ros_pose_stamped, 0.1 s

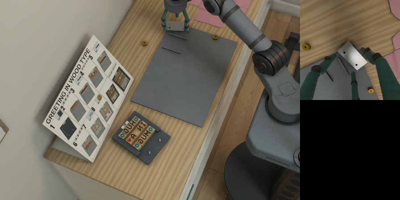R 632 -312 41, 0 0 -100, 30 -95 0, 94. Base. Camera 142 825 1644, 24 -40 -88, -91 -41 -6
pose: {position: {x: 0.6319, y: -0.3119, z: 0.0411}, orientation: {x: -0.988, y: -0.152, z: 0.000, w: 0.001}}
gripper: {position: 0.0938}
base: {forward: 0.0000, left: 0.0000, turn_left: 0.000}

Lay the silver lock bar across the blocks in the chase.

pose: {position: {x: 0.6325, y: -0.3112, z: 0.0281}, orientation: {x: -0.988, y: -0.153, z: -0.001, w: 0.000}}
gripper: {position: 0.0858}
base: {forward: 0.0000, left: 0.0001, turn_left: 0.000}
